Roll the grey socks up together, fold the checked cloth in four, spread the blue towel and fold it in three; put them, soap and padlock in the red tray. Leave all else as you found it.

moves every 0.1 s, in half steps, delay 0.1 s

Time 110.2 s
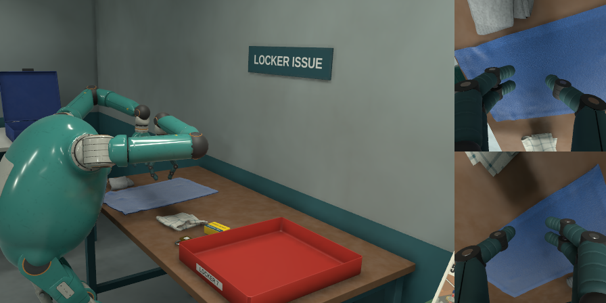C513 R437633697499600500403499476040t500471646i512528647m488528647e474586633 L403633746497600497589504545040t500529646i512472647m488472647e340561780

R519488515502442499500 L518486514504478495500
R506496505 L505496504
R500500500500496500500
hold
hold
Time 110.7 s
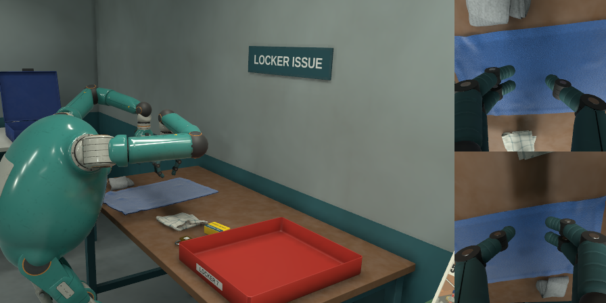C513 R440631699499600501417500444040t500471646i512528647m488528647e474586634 L406631749500600499583501556040t500529646i512472647m488472647e340560780

R471538505499492498500 L466538486501492502500
R442574507497486500500 L432576471501484502500
R430590508497482502500 L417592468500482503500e467524510
R438580507498484501500 L424582470500484503500e473518508
R462550504498490501500 L453548481e485514504
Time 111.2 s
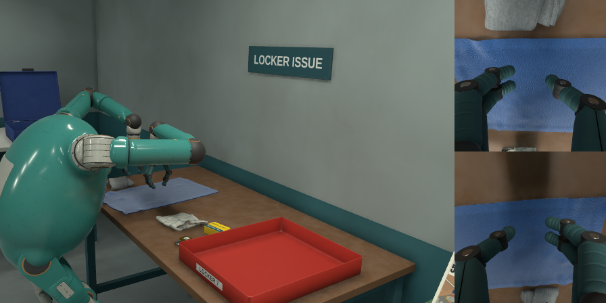C513 R429646701499600499424498435040t500471646i512528647m488528647e471593640 L393646743498600499576502565040t500529646i512472647m488472647e335564782

R486518501 L484516492500496500500
hold
L500500500
hold
hold
R500514500 L500516500
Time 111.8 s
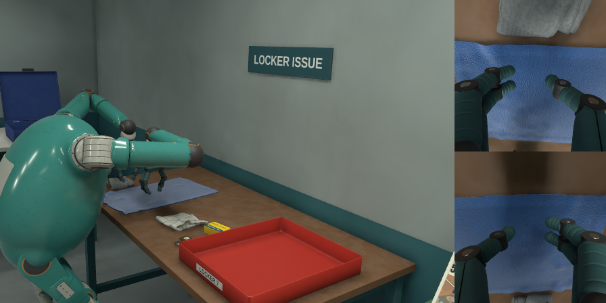C513 R426650701499600498426498433040t500471646i512528647m488528647e470597642 L389650742498600499574502567040t500529646i512472647m488472647e333566782

R503542500 L500544500
R503560500 L501560502498502501500
R500558500501500502500 L501558502
R500544500 L500542500
R500528500 L499528498
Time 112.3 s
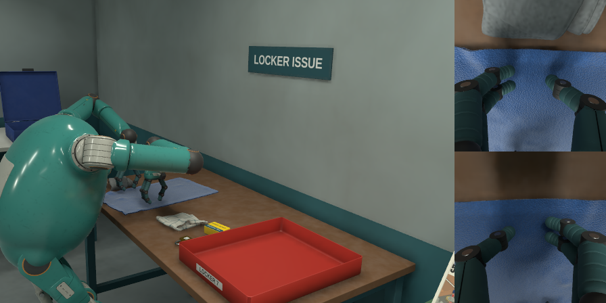C513 R426662701498600498426497433040t500471646i512528647m488528647e469603641 L389662742497600498575503566040t500529646i512472647m488472647e336571783

R500516500 L500516500
R500514500 L500510500
R500510500
L500508500
R500508500 L500506500i500501500
Rt500499500
R500506500
